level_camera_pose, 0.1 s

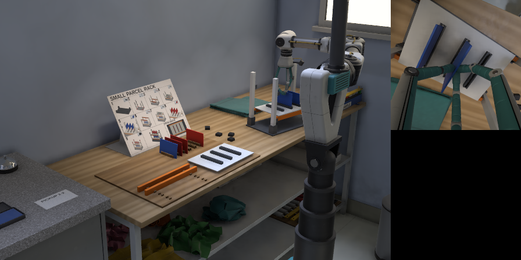R 469 768 2567, 0 100 1, -79 1 -62, 0, tips 0 -8 199, 4 4 199, -5 4 199. Base. Camera 945, 0 36 93, 100 0 0
R617692892500600501421501438000t500500500i500500500m500500500 B500500500

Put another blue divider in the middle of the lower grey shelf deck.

R617694892501600501421501438006t501514495i487489493m513490493
